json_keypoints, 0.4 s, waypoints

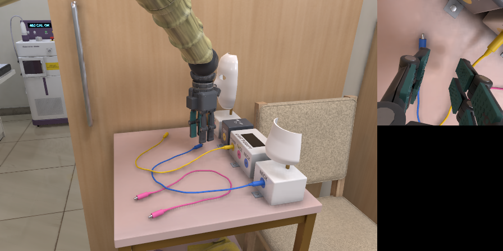R 840 145 870, 0 0 -100, 23 -97 0, 40. Base. Camera 526 -626 1253, 30 87 -39, 94 -33 1
{"arm": {"points": [840.2, 145.5, 990.5, 833.5, 174.0, 870.3, 847.3, 115.9, 870.6]}, "base": [0.0, 0.0, 0.000]}

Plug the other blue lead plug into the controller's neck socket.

{"arm": {"points": [833.7, 167.9, 986.6, 821.1, 195.1, 866.6, 845.0, 140.4, 866.5]}, "base": [0.2, 0.0, 0.000]}
